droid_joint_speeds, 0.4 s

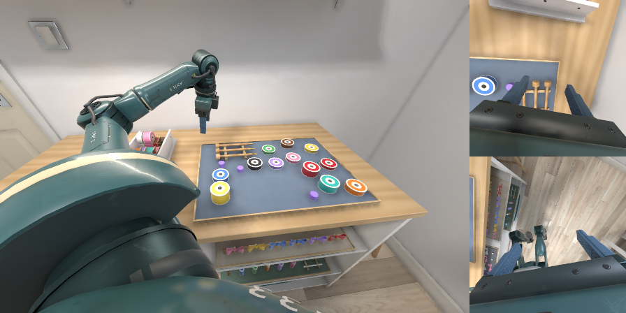R joints -15 136 41 93 -44 102 -148, 379 -295 1107, 0 0 -100, 0 -100 0, 110. L joints 75 87 -55 95 -102 112 -39, 367 559 922, 0 22 -98, 68 71 16, 72. Torso joints 243. Base. Head 49 37. Camera 87 65 1185, 53 60 -60, 75 -66 0

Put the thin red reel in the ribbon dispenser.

[0.00, 0.00, 0.00, 0.00, 0.00, 0.00, 0.00, 0.00, 0.11, -0.38, -0.05, -0.04, 0.29, -0.24, 0.25, 0.34, 0.000, 0.000, 0.000, 0.000, 0.00, 0.00]
